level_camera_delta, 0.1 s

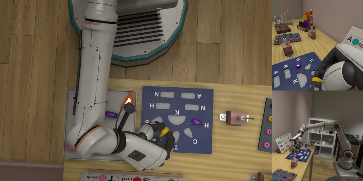R 87 968 -60, 41 85 35, 66 -1 -75, 5, tips 22 48 177, 22 84 178, 10 64 89, -15 61 79, -31 59 72. Base. Camera 1011, 0 100 7, 100 0 0

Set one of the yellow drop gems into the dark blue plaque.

R500505499500500500495t501510497i501492498m500500500r500500500l501500500
